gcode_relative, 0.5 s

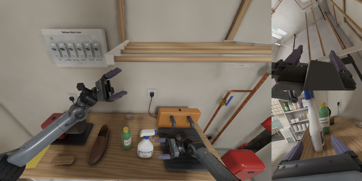R 597 -81 81, -16 98 -11, 99 16 0, 94. L 577 136 580, -2 -84 54, 69 38 62, 94. Base. Head 10 32. Camera 248 15 751, 84 14 -53, 17 -99 0

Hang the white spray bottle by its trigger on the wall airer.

T1 G91 G1 X-11.0 Y71.4 Z-14.4
